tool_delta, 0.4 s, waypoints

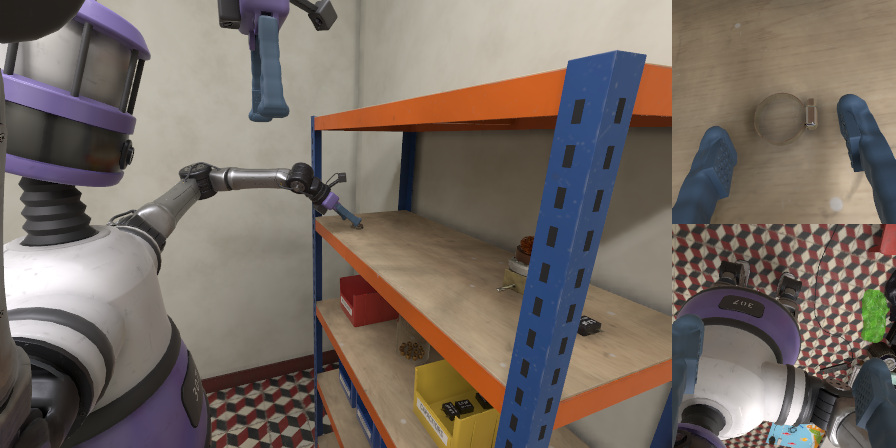R -84 -31 394, 0 100 0, 34 0 -94, 100. L 46 249 963, 70 63 32, 41 0 -91, 70. Camera 286, 0 27 96, 100 -1 0

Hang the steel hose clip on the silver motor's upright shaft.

R500500500 L502499534493503505500
